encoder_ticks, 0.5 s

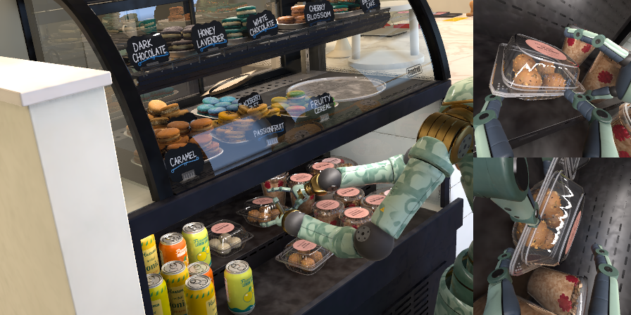R joints 59 -19 -52 45 -9 -31 32, 574 198 645, 77 45 -45, 33 32 89, 83, tips 0 -48 97, 0 49 97. L joints 25 42 -19 84 -79 21 -134, 541 239 634, 85 -46 -27, -38 -88 29, 61, tips 0 19 96, 0 -53 93. Torso joints 157. Camera -503 1288 1342, 71 -62 -33, -68 -72 -10
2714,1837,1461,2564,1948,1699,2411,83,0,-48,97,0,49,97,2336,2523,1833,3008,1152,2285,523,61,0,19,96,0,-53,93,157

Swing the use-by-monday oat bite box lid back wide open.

2714,1828,1467,2556,1938,1708,2425,72,0,-44,99,0,49,97,2338,2513,1839,3002,1169,2308,503,46,0,21,97,0,-14,97,157
